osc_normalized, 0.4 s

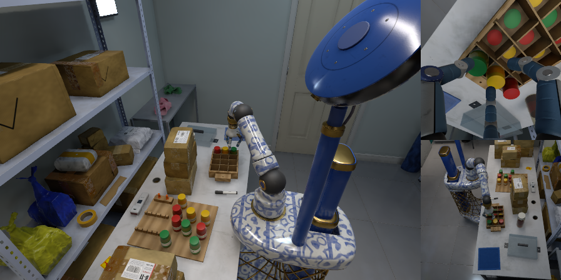R 299 -511 140, 2 -1 -100, 94 33 1, 56, tips 0 -36 146, 31 18 146, -31 18 147. Base. Camera 145 749 1041, 20 -81 -56, -98 -21 -3

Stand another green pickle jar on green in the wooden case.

[0.127, 0.547, 0.077, 0.006, 0.003, -0.080, 0.21, 0.000, 0.000, 0.000, 0.000, 0.000, 0.000, 0.000, 0.000, 0.000, 0.000, 0.000, 0.000]
